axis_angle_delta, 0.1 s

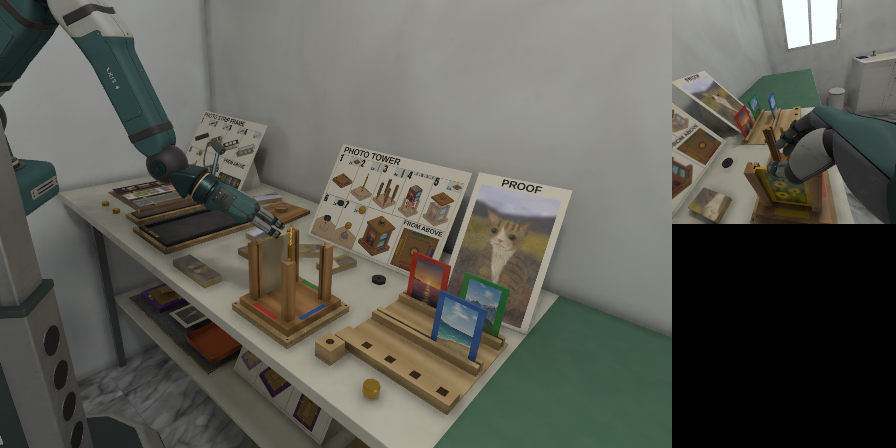R -69 -591 189, 37 -68 -63, -88 -47 -2, 21, tips 15 29 124, 21 65 125, 4 65 125. Base. Camera -880 -586 535, 91 -15 -39, -15 -99 5

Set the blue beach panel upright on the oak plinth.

position: -0.3 -0.8 2.8; rotation: 0.21 0.83 0.51 5.9; gripper: 2.3; thumb: 0.0 -0.1 0.0; index: 0.0 0.1 0.0; middle: 0.0 0.1 0.0
base: 0.0 0.0 0.0
